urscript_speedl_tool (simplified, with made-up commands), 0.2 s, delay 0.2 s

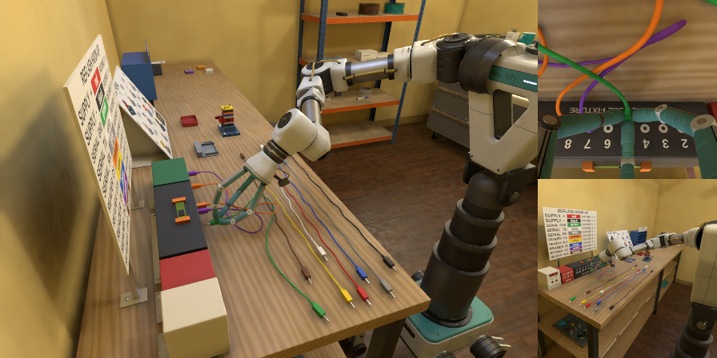R -125 512 645, -65 72 -25, -4 -35 -94, 6, tips 0 -11 199, 10 6 199, -4 3 197. Base. Camera 567, 0 53 85, 100 0 0

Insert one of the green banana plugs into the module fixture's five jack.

speedl(in_tool([-0.012, 0.010, 0.009, 0.00, -0.06, 0.05]), a=5)
rq_move(255)
set_thumb([0.000, 0.000, 0.000])
set_index([0.000, 0.000, 0.000])
set_middle([0.000, 0.000, 0.000])
set_base([0.000, 0.000, 0.00])
